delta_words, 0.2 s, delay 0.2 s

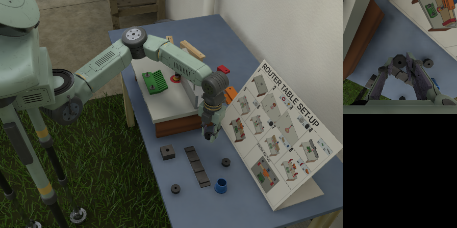R 149 950 837, 1 100 0, 81 -1 -58, 31. Base. Camera 1030, 0 71 70, 100 -1 0

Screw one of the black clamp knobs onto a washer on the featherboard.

R left 51 up 76 away 28 ccw 7 close 9 B500500500
